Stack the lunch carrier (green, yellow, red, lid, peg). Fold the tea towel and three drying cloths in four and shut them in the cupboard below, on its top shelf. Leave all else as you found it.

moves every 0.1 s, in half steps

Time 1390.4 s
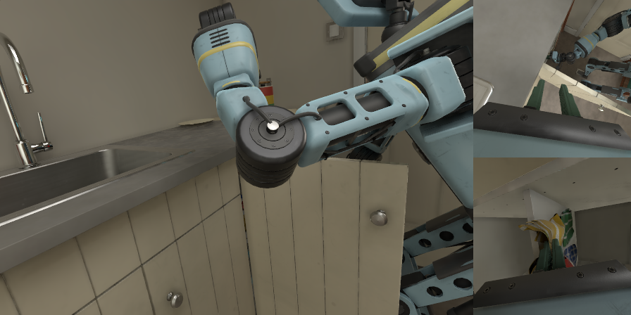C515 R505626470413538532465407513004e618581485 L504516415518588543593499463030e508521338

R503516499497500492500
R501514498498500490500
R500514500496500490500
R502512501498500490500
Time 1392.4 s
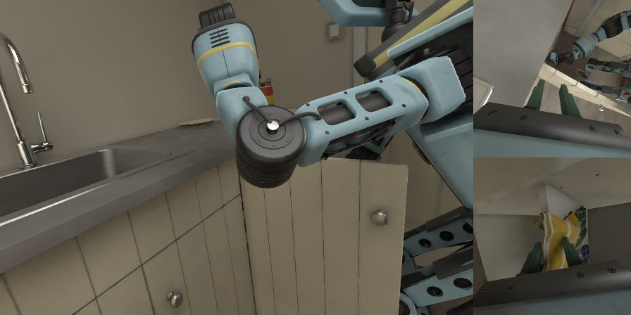C515 R505634469417547530456412517039e616580483 L504516415518588543593499463030e508521338

R499508502500500500509
R500508500
R499510502500500500509
R500512500
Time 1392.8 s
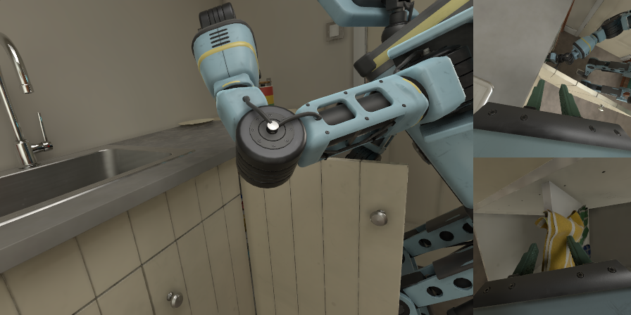C515 R505636470417547530456412517057e616580482 L504516415518588543593499463030e508521338

R500510500500500500509
R500508500
R500508500500500500509
R500510500
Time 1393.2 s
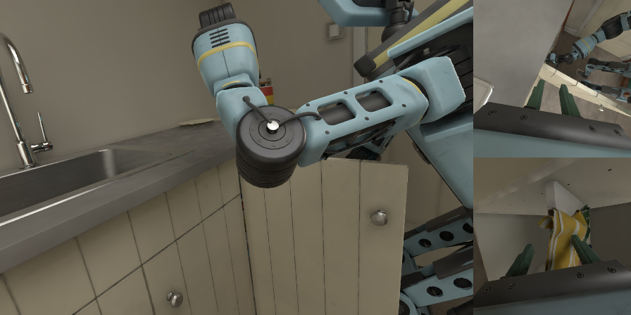C515 R505638470417547530456412517075e615580481 L504516415518588543593499463030e508521338

R500510500
R497508503
R493506506
R491506505
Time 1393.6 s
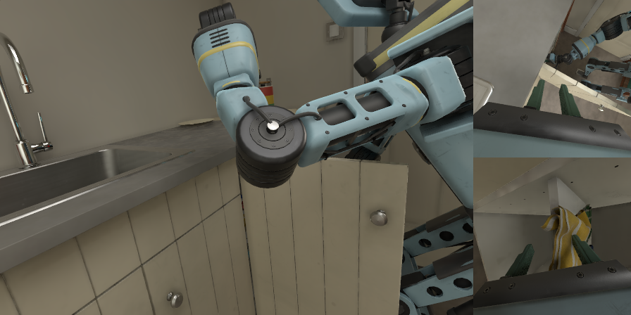C515 R504639470417547530456412516075e614579480 L504516415518588543593499463030e508521338

R491506505
R494506504
hold
hold
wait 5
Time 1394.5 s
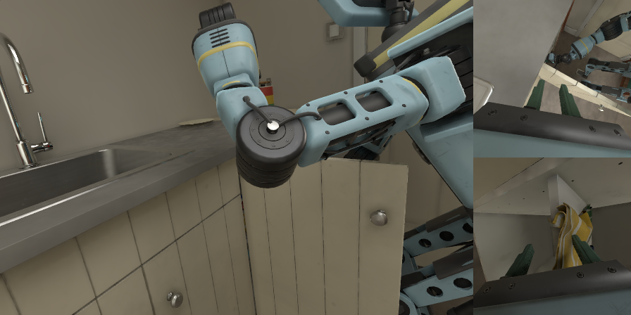C515 R503640471417547530456412516076e612579479 L505516415518588543593499463030e508521338

R500504500
hold
R497504503
R492504508
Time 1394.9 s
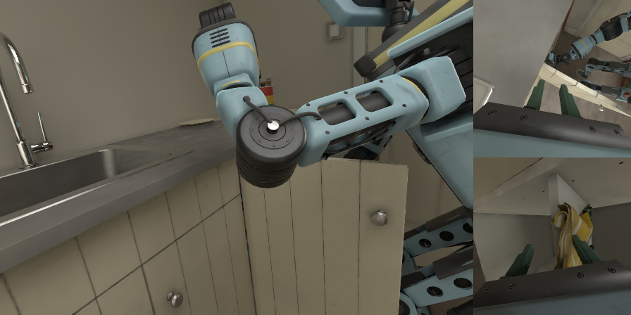C515 R502640471417547530456412516076e612579479 L505516415518588543593499463030e508521338

R492504509
R490504509
R489504511
R489504511
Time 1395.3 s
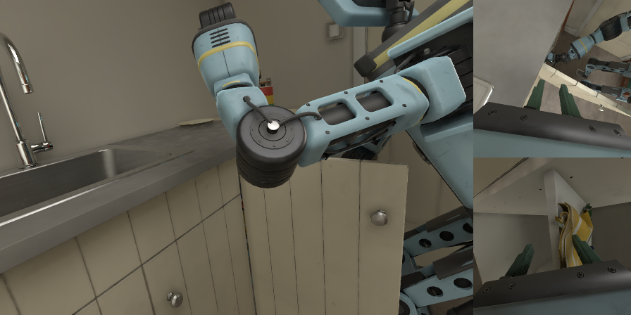C515 R500640473417546530457411516076e610577478 L505516415518588543593499463030e508521338

R490504509
R490504509
R489504511
R491504511
